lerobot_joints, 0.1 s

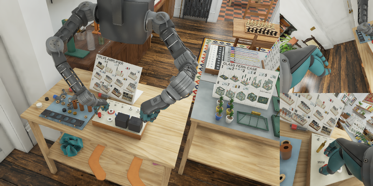R joints 69 17 -123 76 -56 53 71, 342 -46 913, -3 -2 -100, -86 51 1, 48, tips 17 12 125, 24 74 125, 6 75 125, -10 40 66. L joints 61 42 -30 61 84 -89 -54, 652 370 1289, 2 -5 -100, -49 87 -5, 4, tips 15 -33 124, 16 -61 125, 7 -43 74, -10 -40 66. Torso joints 599. Base. Camera 1247 520 1936, -74 -24 -63, -33 94 3
{"right_j1.pos": 69.2, "right_j2.pos": 16.7, "right_j3.pos": -123.0, "right_j4.pos": 76.3, "right_j5.pos": -55.7, "right_j6.pos": 53.2, "right_j7.pos": 70.8, "right_grip.pos": 50, "right_thumb_x.pos": 16.8, "right_thumb_y.pos": 11.8, "right_thumb_z.pos": 124.8, "right_index_x.pos": 23.9, "right_index_y.pos": 74.5, "right_index_z.pos": 125.3, "right_middle_x.pos": 6.1, "right_middle_y.pos": 74.9, "right_middle_z.pos": 125.2, "right_ring_x.pos": -9.8, "right_ring_y.pos": 40.0, "right_ring_z.pos": 65.6, "left_j1.pos": 61.3, "left_j2.pos": 41.9, "left_j3.pos": -29.8, "left_j4.pos": 60.6, "left_j5.pos": 84.0, "left_j6.pos": -88.7, "left_j7.pos": -54.5, "left_grip.pos": 5, "left_thumb_x.pos": 15.0, "left_thumb_y.pos": -32.7, "left_thumb_z.pos": 124.0, "left_index_x.pos": 15.8, "left_index_y.pos": -60.8, "left_index_z.pos": 125.3, "left_middle_x.pos": 6.6, "left_middle_y.pos": -43.3, "left_middle_z.pos": 74.0, "left_ring_x.pos": -10.0, "left_ring_y.pos": -40.1, "left_ring_z.pos": 65.8, "t1.pos": 598.9, "forward.pos": 0.0, "left.pos": 0.0, "turn_left.pos": 0.0}

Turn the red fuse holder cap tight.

{"right_j1.pos": 68.9, "right_j2.pos": 15.5, "right_j3.pos": -123.0, "right_j4.pos": 76.5, "right_j5.pos": -55.8, "right_j6.pos": 52.6, "right_j7.pos": 71.8, "right_grip.pos": 37, "right_thumb_x.pos": 15.4, "right_thumb_y.pos": 24.6, "right_thumb_z.pos": 123.8, "right_index_x.pos": 23.9, "right_index_y.pos": 74.6, "right_index_z.pos": 125.3, "right_middle_x.pos": 6.1, "right_middle_y.pos": 75.6, "right_middle_z.pos": 125.2, "right_ring_x.pos": -9.8, "right_ring_y.pos": 39.9, "right_ring_z.pos": 65.5, "left_j1.pos": 61.4, "left_j2.pos": 41.9, "left_j3.pos": -29.8, "left_j4.pos": 60.4, "left_j5.pos": 83.9, "left_j6.pos": -88.8, "left_j7.pos": -54.6, "left_grip.pos": 5, "left_thumb_x.pos": 15.1, "left_thumb_y.pos": -33.1, "left_thumb_z.pos": 124.1, "left_index_x.pos": 15.2, "left_index_y.pos": -60.0, "left_index_z.pos": 125.4, "left_middle_x.pos": 6.6, "left_middle_y.pos": -43.2, "left_middle_z.pos": 74.0, "left_ring_x.pos": -10.0, "left_ring_y.pos": -40.2, "left_ring_z.pos": 65.8, "t1.pos": 598.8, "forward.pos": 0.0, "left.pos": 0.1, "turn_left.pos": 0.0}
